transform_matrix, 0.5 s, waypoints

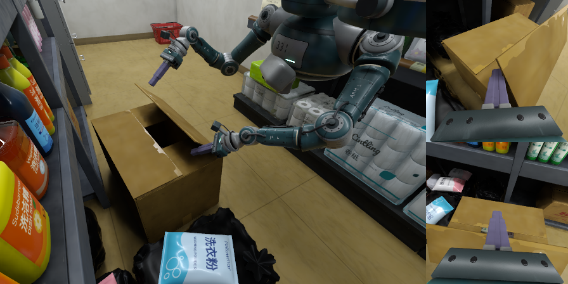R 481 -291 599, 77 17 -62, 21 -98 -1, 0. L 431 -49 417, 53 -62 -57, -61 -75 25, 0. Camera 685 458 945, -42 -64 -64, -86 52 4
right matrix: 0.604 0.206 0.770 0.481 0.115 -0.979 0.171 -0.291 0.788 -0.014 -0.615 0.599; gripper: 0.000
left matrix: 0.589 -0.607 0.534 0.431 -0.211 -0.753 -0.623 -0.049 0.780 0.254 -0.572 0.417; gripper: 0.000

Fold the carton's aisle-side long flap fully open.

right matrix: 0.604 0.205 0.770 0.481 0.117 -0.979 0.169 -0.294 0.788 -0.012 -0.616 0.599
left matrix: 0.431 -0.845 0.316 0.328 -0.423 -0.498 -0.757 -0.070 0.797 0.193 -0.572 0.481; gripper: 0.001
